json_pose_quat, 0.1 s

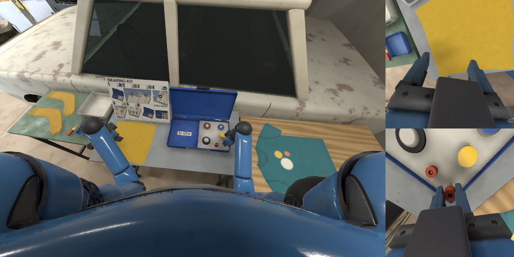R 424 -213 82, 12 12 -98, 70 -71 0, 23. L 434 444 178, 31 20 -93, -55 -76 -35, 78. Base. Head 0 60. Camera 97 0 828, 50 0 -87, 0 -100 0
{"right": {"position": [0.424, -0.213, 0.082], "rotation": [0.033, -0.922, -0.376, -0.081], "gripper": 0.023}, "left": {"position": [0.434, 0.444, 0.178], "rotation": [0.146, -0.930, 0.315, -0.120], "gripper": 0.078}, "base": [0.000, 0.000, 0.000], "head": [-0.002, 1.048]}

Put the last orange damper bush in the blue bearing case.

{"right": {"position": [0.424, -0.213, 0.080], "gripper": 0.000}, "left": {"position": [0.435, 0.444, 0.178]}}
